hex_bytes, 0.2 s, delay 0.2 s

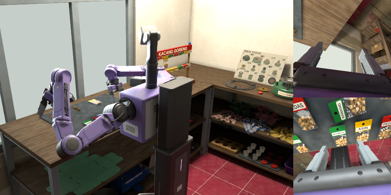R -174 735 1747, 24 95 -20, 66 -1 75, 74. L -489 590 1296, -47 87 17, -35 0 -94, 94. Base. Camera 1621, 1 37 93, 100 -1 0

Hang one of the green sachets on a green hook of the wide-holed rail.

8BA5C882A7FC7AA7F737C800800800800800800000800800800
